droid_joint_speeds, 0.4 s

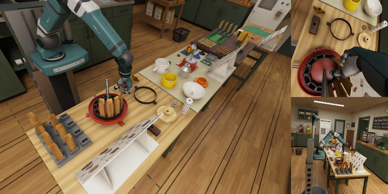R joints -17 32 98 50 -42, 515 130 963, -31 -52 -80, 41 69 -60, 20, tips 23 28 127, 23 61 91, 5 63 94. Torso joints 649. Base. Camera 989 -294 1585, -38 59 -71, 75 65 13

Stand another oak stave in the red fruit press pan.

[0.00, 0.00, 0.00, 0.00, 0.00, 0.95, -0.014, 0.021, -0.007, 0.000, 0.000, 0.000, 0.000, 0.000, 0.000, 0.000, 0.000, 0.000, 0.000]
